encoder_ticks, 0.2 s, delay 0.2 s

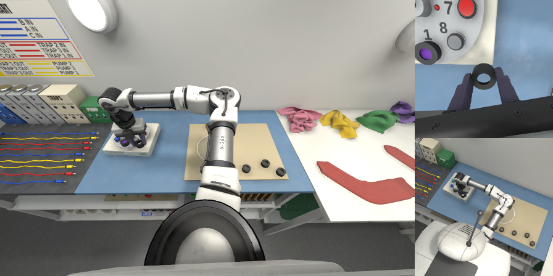R joints 16 98 -90 104 -82 88 -103, 643 291 109, 0 -1 -100, 17 -98 1, 36. Torso joints 634. Base. Head -2 50. Camera 247 -2 601, 64 -2 -76, -3 -100 0
2230,3159,1019,3226,1111,3053,880,36,634,0,0,2048,2026,2615

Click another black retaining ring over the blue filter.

2049,3163,1011,2979,1115,3076,816,23,634,0,0,2048,2027,2615
